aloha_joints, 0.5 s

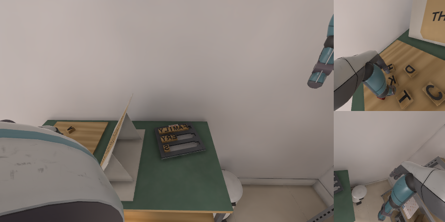R joints 118 20 -64 111 70 -113 81, 597 76 1374, 0 0 -100, 100 0 0, 119, tips 21 -14 152, 30 130 154, 6 130 155. L joints -27 19 78 105 63 -68 -21, 67 832 873, 2 1 -100, -81 -59 -2, 29, tips 22 -24 153, 22 -92 155, 8 -54 93. Torso joints 509. Base. Camera 153 65 1494, 53 60 -60, 75 -66 0
[-0.464, 0.337, 1.360, 1.837, 1.103, -1.193, -0.361, 0.24, 0.022, -0.024, 0.153, 0.022, -0.092, 0.155, 0.008, -0.054, 0.093, 2.060, 0.350, -1.110, 1.941, 1.215, -1.975, 1.409, 1.00, 0.021, -0.014, 0.152, 0.030, 0.130, 0.154, 0.006, 0.130, 0.155, 0.509, 0.000, 0.000, 0.000]

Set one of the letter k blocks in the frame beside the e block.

[-0.440, 0.324, 1.345, 1.813, 1.098, -1.170, -0.400, 0.16, 0.021, -0.028, 0.153, 0.022, -0.084, 0.155, 0.008, -0.054, 0.093, 2.063, 0.349, -1.109, 1.940, 1.216, -1.977, 1.409, 1.00, 0.021, -0.014, 0.152, 0.030, 0.130, 0.154, 0.006, 0.130, 0.155, 0.508, 0.000, 0.000, 0.000]
